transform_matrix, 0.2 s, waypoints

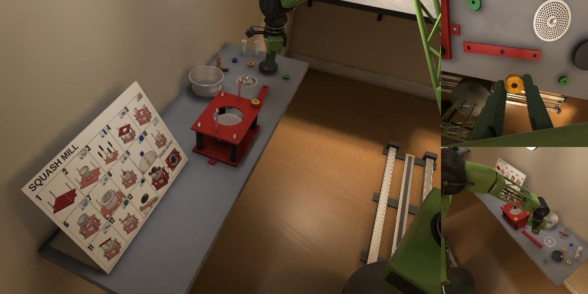R 826 -107 136, 0 0 -100, 69 -73 0, 26. Base. Camera 247 839 855, 45 -53 -72, -75 -66 1
matrix: 0.726 0.688 0.002 0.826 0.688 -0.726 0.004 -0.107 0.004 -0.002 -1.000 0.136; gripper: 0.026
base: 0.000 0.000 0.000

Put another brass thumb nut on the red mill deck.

matrix: 0.486 0.874 0.001 0.831 0.874 -0.486 0.005 -0.078 0.004 -0.002 -1.000 0.154; gripper: 0.000
